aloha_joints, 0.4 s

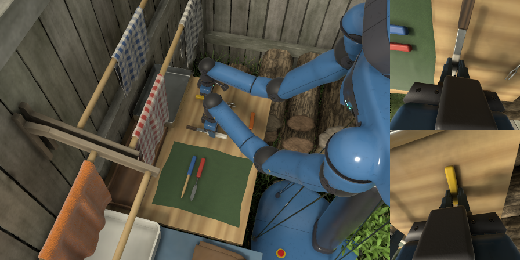R joints 13 27 65 0 -93 -10, 585 -329 16, 0 0 -100, -4 -100 0, 17. L joints -39 33 61 0 -94 36, 510 -129 50, 0 -1 -100, -5 -100 1, 17. Torso joints 704. Base. Camera 289 687 1423, 19 -50 -85, -96 -28 -5
[-0.675, 0.583, 1.066, 0.004, -1.644, 0.626, 0.18, 0.221, 0.477, 1.137, -0.001, -1.615, -0.179, 0.18, 0.704, 0.000, 0.000, 0.000]

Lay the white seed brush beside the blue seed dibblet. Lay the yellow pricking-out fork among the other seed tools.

[-0.662, 0.568, 1.113, -0.002, -1.681, 0.539, 0.00, 0.220, 0.476, 1.138, -0.001, -1.616, -0.179, 0.00, 0.704, 0.000, 0.000, 0.000]
